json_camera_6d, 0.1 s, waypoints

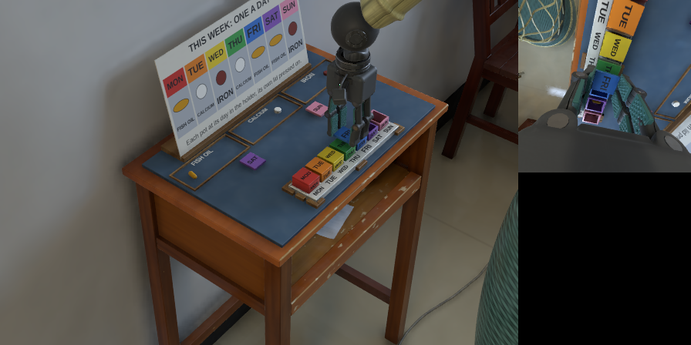R 174 -86 1688, 1 75 66, -78 -41 48, 39. Camera 1929, -1 -75 -66
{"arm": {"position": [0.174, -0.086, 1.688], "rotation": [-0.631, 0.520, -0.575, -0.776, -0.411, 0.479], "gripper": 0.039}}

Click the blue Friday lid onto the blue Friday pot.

{"arm": {"position": [0.181, -0.090, 1.695], "rotation": [-0.641, 0.514, -0.570, -0.767, -0.418, 0.486], "gripper": 0.031}}
